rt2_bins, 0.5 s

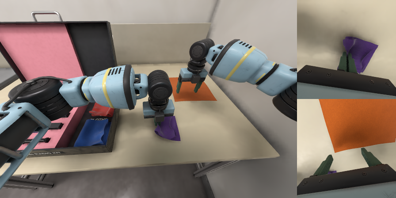R 631 -208 72, 0 0 -100, 6 -100 0, 89. L 457 -41 31, 1 -5 -100, 7 -100 5, 3. Base. Head 0 45. Camera 218 0 419, 71 0 -71, 0 -100 0

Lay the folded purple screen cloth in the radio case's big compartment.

0 128 128 128 128 128 128 49 153 151 161 130 128 127 255 128 128 128 128 128
